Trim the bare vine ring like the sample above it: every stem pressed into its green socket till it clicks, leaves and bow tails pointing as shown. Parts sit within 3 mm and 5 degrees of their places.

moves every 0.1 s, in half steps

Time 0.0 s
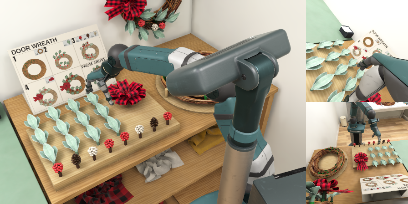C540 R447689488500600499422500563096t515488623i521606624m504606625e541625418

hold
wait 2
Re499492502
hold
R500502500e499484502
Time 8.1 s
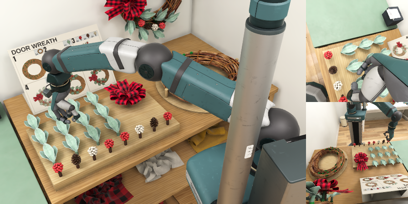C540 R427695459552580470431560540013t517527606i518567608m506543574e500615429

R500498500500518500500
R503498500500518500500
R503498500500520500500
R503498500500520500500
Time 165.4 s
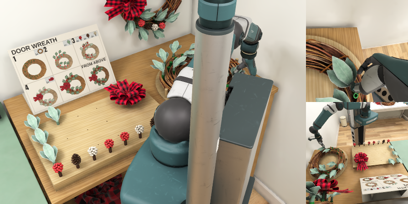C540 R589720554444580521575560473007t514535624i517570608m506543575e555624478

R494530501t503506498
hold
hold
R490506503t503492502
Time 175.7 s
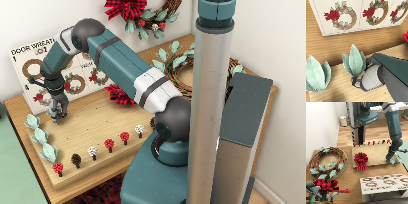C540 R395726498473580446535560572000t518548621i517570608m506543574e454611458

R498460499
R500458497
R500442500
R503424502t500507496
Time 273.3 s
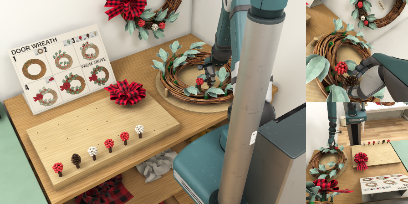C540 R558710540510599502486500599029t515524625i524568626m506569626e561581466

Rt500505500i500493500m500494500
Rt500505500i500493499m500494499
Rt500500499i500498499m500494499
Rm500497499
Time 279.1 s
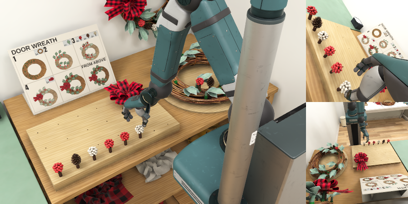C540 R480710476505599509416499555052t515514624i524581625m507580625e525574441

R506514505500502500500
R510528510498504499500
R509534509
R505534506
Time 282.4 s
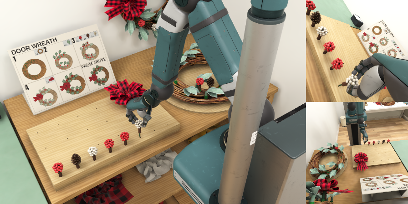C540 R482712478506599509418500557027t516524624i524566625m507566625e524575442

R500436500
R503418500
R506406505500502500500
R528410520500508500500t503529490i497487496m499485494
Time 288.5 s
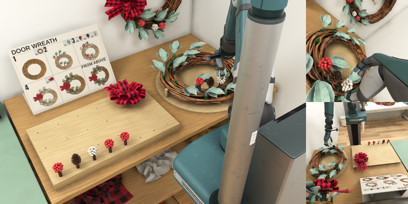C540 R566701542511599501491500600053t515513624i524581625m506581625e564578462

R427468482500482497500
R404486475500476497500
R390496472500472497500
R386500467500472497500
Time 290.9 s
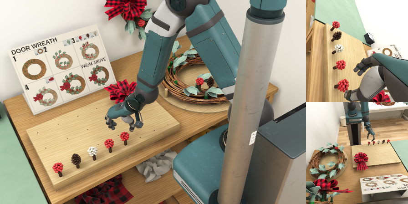C540 R468709467507598520404501528053t515513624i524581625m506580625e520575435

R498508496
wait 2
R500500500500500500500
hold
R502506504
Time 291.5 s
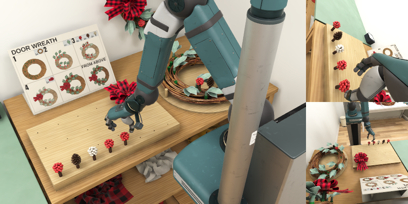C540 R467710467506598520404500528053t515513624i524581625m506580625e519575435

R505520511502502501500
R506530512
R504534508500502500500
R502534504
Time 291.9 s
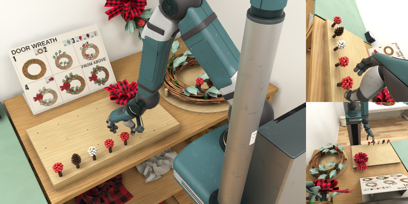C540 R468716469506598520404500530053t515513624i524581625m506580625e515579439

R503532502
R502522501
hold
hold
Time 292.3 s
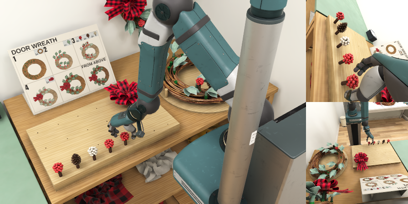C540 R468721469506598520405500530053t515513624i524581625m506580625e512583441

hold
hold
Rt500505500i500495500m500495500
hold
Ri500495500
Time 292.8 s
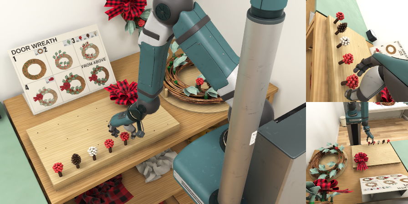C540 R468721469506598521405500530046t515516624i524577625m506577625e512583441

Rt500504500i500495500m500496500
Ri500495500m500496500
Rt500503500i500495500m500496500
Rt500503500i500495500m500496500
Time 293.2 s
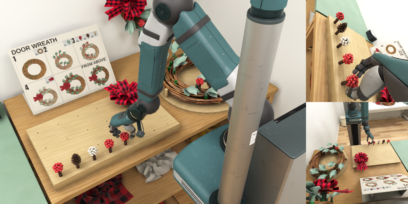C540 R468721469506598521405500530037t515520624i524571625m506572625e512583441

Rt500503500i500495500m500496500
Rt500504500i500495500m500496500
Ri500495500m500496500
Rt500499500i500501500m500496500
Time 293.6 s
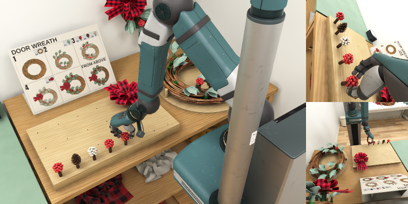C540 R468721469506598521405500530031t515522624i524567626m506568625e512583441

Rt499500500i500499500m501500500
Rt501515497i499492498m500495498
Rt502530491i498485495m500489495
Rt503529491m499488495
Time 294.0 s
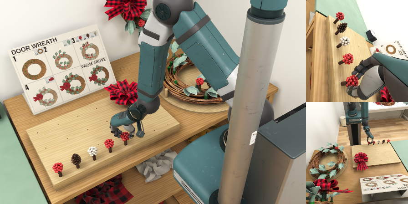C540 R468721469506598521405500530027t515524624i524566625m506567625e512583441

Ri498485495m499487495
hold
hold
hold
R499480502
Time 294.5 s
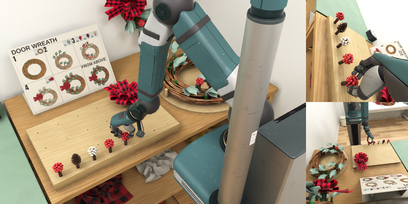C540 R468721469506598520405500530026t515525624i524566625m506566625e512583441

R500462500
R501458498
R500460500
R499450502
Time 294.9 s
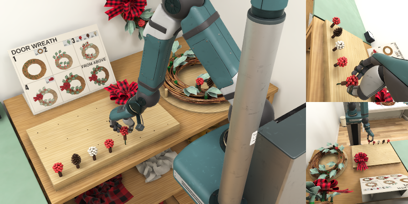C540 R468713469506598521405500530026t515525624i524566625m506566625e518577437

R500434500
R504418501
R509408504500502500500
R528412520500508500500t504529490i497484495m500487495
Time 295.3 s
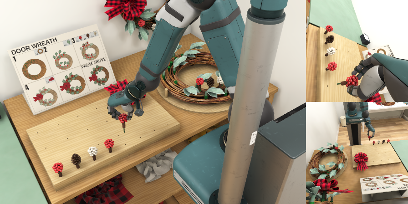C540 R469695469506598521405500530026t515525624i524566625m506566625e532567428

R549422538500516500500t504532488i497482494m500485494
R572450554501522498500t505536486i497480493m500483493
R588476566501526498500t505537484i497479492m500482492
R599492574502530497500
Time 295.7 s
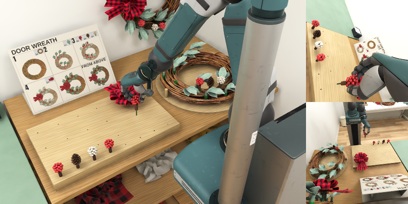C540 R483683479509598520410499544026t515525624i524565625m507566625e546562423

R606500579502530497500i497480493m499482492
R607502580502532497500
R609502581502532497500
R610502580501532496500
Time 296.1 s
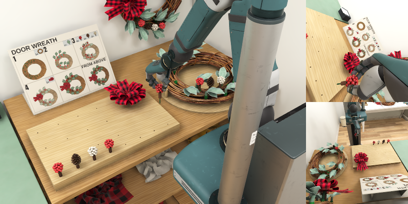C540 R505683495515597518423500564025t516525624i525565625m507566625e551561424

R612500581501532496500
R612500581502530497500
R613502582502530497500
R612502581502530497500
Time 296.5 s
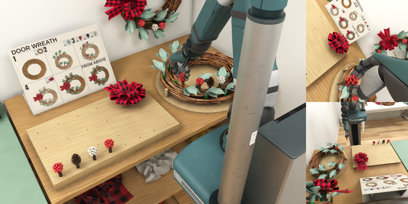C540 R527683511521597514440501580025t516526624i525566625m507567625e554562430

R613502579501530498500
R614500578501530498500
R614500578502530501500
R614502578502530501500
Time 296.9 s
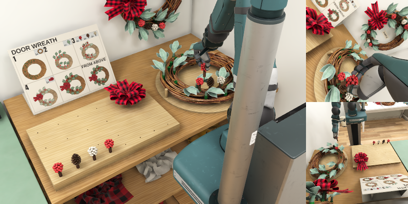C540 R550683528523597509460501592025t516526624i525566625m507567625e558565439

R612504577502530501500
R608510573500528503500
R598522566500524503500
R578548552502518501500
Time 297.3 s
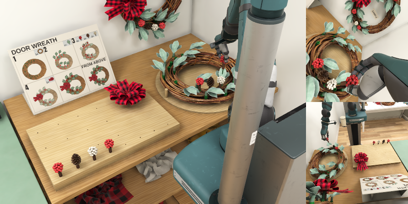C540 R571685543522598504480501598025t516526624i525566625m507567625e564571451

R554568534502512501500
R530566519502508501500
R513552507
R506528499
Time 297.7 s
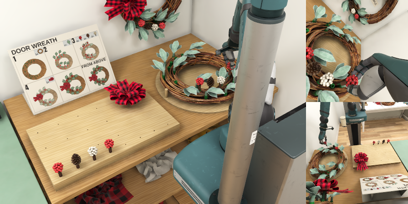C540 R579698548521598503486500599025t516526624i525566625m507567625e568578462

R503510500
hold
hold
R501512498t505536485i496479492m499481491
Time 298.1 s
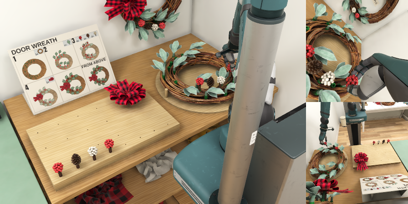C540 R579699548521598503486500599025t516526624i525566625m507567625e568579463

R501522498501500498500
R502526501
R502524501
R500524500
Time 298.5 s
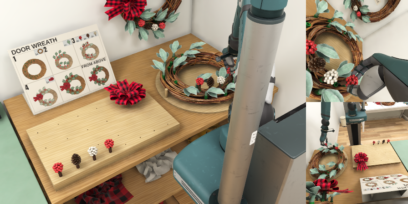C540 R579704548521598503486500599026t516525624i525566625m507566625e569581466

R500524500
R500526500
R500528500
R499524502
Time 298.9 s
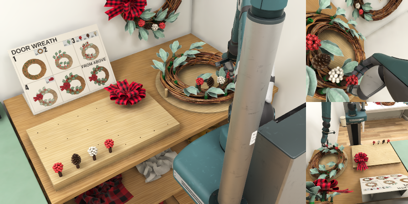C540 R579709548521598503486500599026t516525624i525566625m507566625e569585469

R500522500
R500522500500500500500
R500528500
R500528500t503537484m499482492
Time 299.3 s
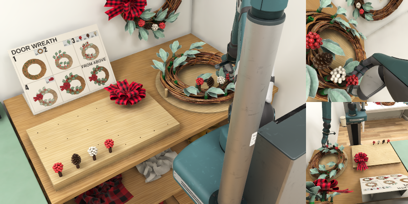C540 R579711548522598504486499599026t516525624i525565625m507566625e569586471

hold
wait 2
R501520498t502520495i498490497m499491497
R501516498t500500501i500499500m500499500
R501510498t500498500i500502500m500502500
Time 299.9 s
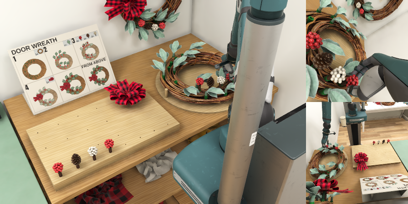C540 R579711548522598504486499599027t516524624i525566625m506566625e569586470

R501504498t500496500i500504500m500504500
R501498498t500491500i500511500m500511500
R498492499t500488500i500515500m500515500
R498484499t500492500i499512499m500510500
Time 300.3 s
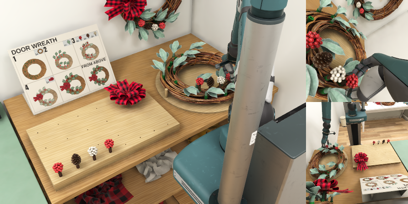C540 R580711548521598503486500599041t516517624i525573626m507574625e569586470

R496476499t500498500i499505500m500504500
R485456497500498500500i499500500
R467440491500494500500i500498500
R437446484500488500500
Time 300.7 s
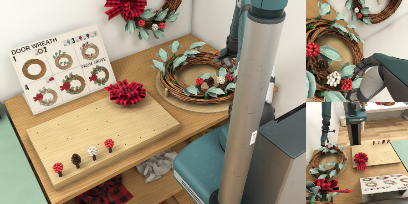C540 R576702547521598504484499599053t515513624i524581625m507581625e567580464

R409464479499484502500i500499500
R391484473499480502500
R381496470499476502500
R375502464498476503500
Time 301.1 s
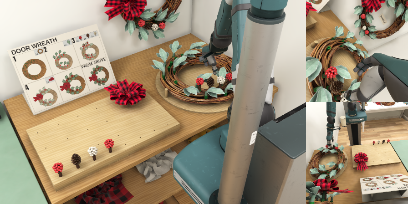C540 R554697542520598507469499595052t515513624i524580625m507581625e559575458

R373502457498476503500
R376500452499476504500
R378502446499476504500
R380502438498474503500
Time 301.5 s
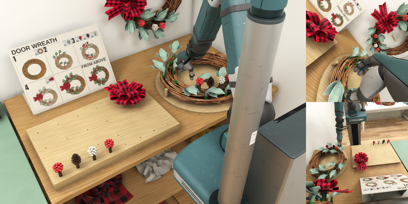C540 R528697532516598510452499588052t515513624i524580625m507581625e549573454

R383500433498474503500
R386502425498474503500
R393502420498474503500
R397500413498474503500
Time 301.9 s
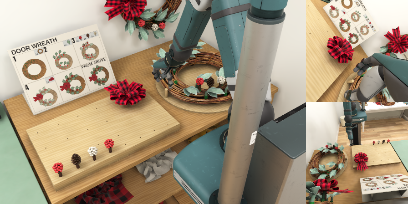C540 R505697517513598511436500577052t515513624i524580625m507581625e541571448

R402502407498474503500
R407502400498472503500
R413502395498472503500
R419502390496472502500
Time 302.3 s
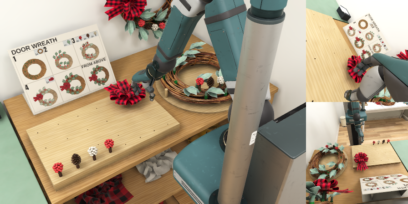C540 R486697496509599513422499562052t515513624i524580625m507581625e535570440

R426500384496472502500
R434500380496472502500
R442502379496472502500
R451502383496472502500
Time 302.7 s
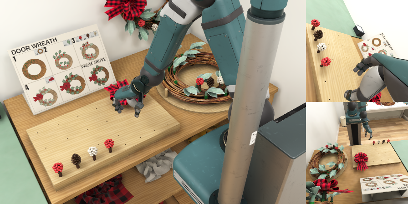C540 R472698472506599512410500544052t515513624i524580625m507581625e531568431

R463502391496476502500
R472500413496480502500
R479502430497484500500
R481504442497488500500
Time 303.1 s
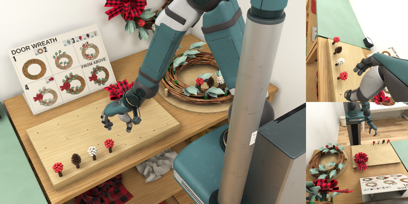C540 R466698454504599512404500530052t515513624i524580625m507581625e529567425

R484506447497490500500
R488512455497490500500
R490516466499492502500
R492512480
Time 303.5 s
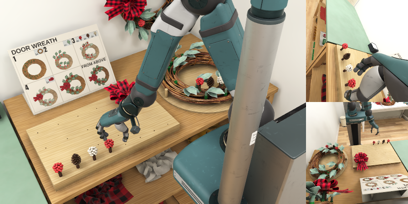C540 R463700445502599511403500523052t515513624i524580625m507581625e526568422

hold
hold
hold
hold
hold
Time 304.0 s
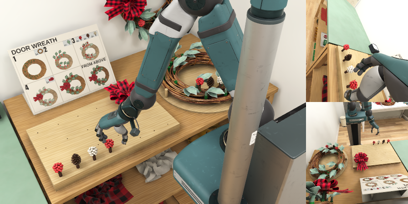C540 R463701444502599510402500522052t515513624i524580625m507581625e526568422

R501498498
hold
hold
hold
B505500500
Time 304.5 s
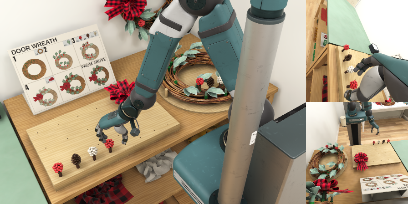C540 R463701443502599510402500522052t515513624i524580625m507581625e526568422

B517500500
B531500500
B538500500
B534500500
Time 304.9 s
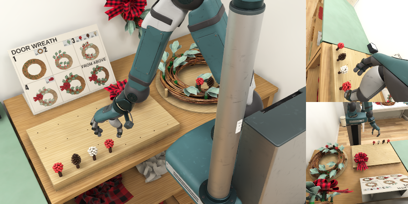C540 R457701453502599510402500522052t515513624i524580625m507581625e520568432

B520500500
hold
hold
hold
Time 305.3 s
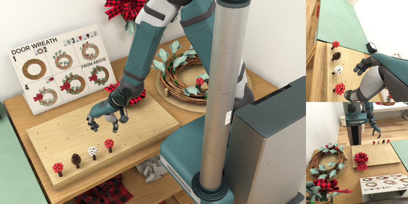C540 R454700457502599510402500522052t515513624i524580625m507581625e517568436

hold
hold
hold
R502520504
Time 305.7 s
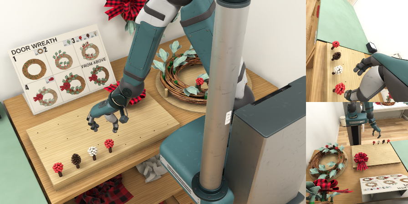C540 R454700457502599510402500522052t515513624i524580625m507581625e517568436

R502542511500502500500
R501552513500504500500
R502554511
R504550508500502500500
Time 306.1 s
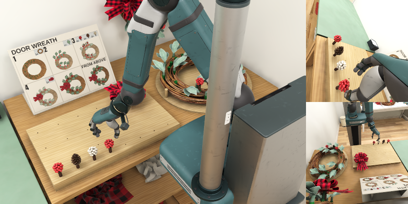C540 R454711459502599510403500524052t515513624i524580625m507581625e507574441

R502546504
R500540503
R502534501
R502518501
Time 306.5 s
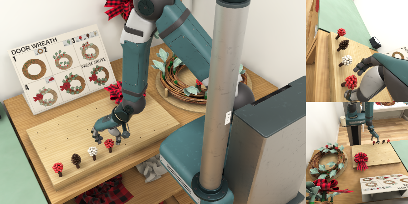C540 R455720460503599510403500525052t515513624i524580625m507581625e499581444

hold
R500500500
hold
Rt500505500i500495500m500495500
hold
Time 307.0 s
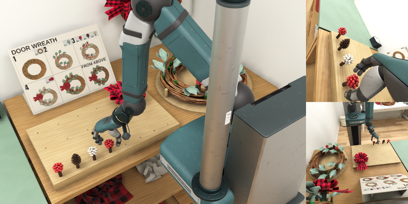C540 R455721460502599510403500525048t516515624i524578625m507579625e499582444

Ri500495500
Rt500504500i500495500m500496500
Ri500495500m500496500
Rt499503500i500495500m500496500
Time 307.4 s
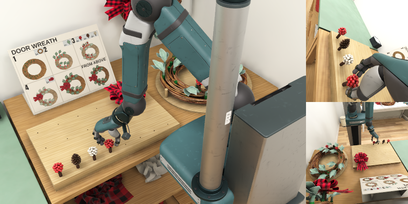C540 R455721460502599510403500525038t516519624i524572625m507573625e499582444

Rt499503500i500495500m500496500
Rt500504500i500495500m500496500
Rt500504500i500495500m500496500
Rt500504500i500495500m500496500
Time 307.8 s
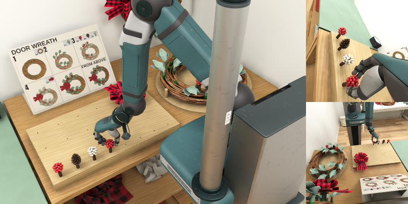C540 R455721460502599510403500525031t515522624i524567626m507569625e499582444

Rt500499500i500501500m500496500
Rt501506499i499496499m500498499
Rt502522495i498489497m499492497
Rt503535488i498482494m499486494
